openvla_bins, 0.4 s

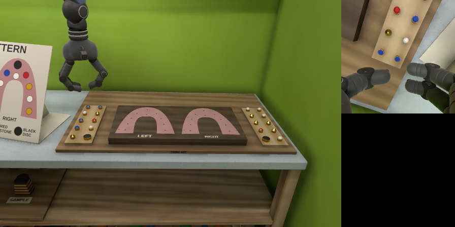R -305 -89 967, -4 88 48, -93 15 -34, 24, tips 0 -24 158, 15 23 160, -15 23 160. Base. Camera 484, 4 -88 -47

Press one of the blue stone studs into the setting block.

127 150 140 128 128 128 40 128 128 128 128 128 128 128 128 128 128 128 128
